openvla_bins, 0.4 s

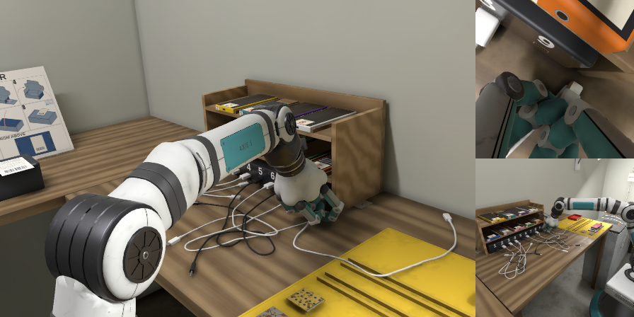R 164 120 963, 42 70 57, 38 44 -81, 13, tips 0 -7 132, -20 7 91, 9 20 134, 15 2 116, 11 -9 116. Base. Camera 459, -7 -94 -34

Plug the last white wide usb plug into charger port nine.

128 128 128 128 128 128 26 128 120 134 128 128 128 131 132 130 129 129 129 128 128 128 128 128 128
